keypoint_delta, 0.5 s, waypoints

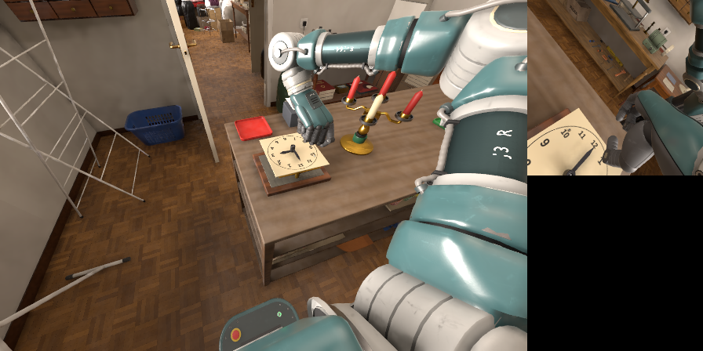R 133 319 387, 0 100 -1, 62 -1 -78, 15, tips 17 26 106, 17 68 107, 6 44 74, -10 40 66, -21 39 60. Base. Head -20 50. Camera 1353, 0 77 64, 100 0 0

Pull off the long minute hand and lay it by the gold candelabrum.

R492510516520501513479501489t500500500i500500500m500500500r500500500l500500500
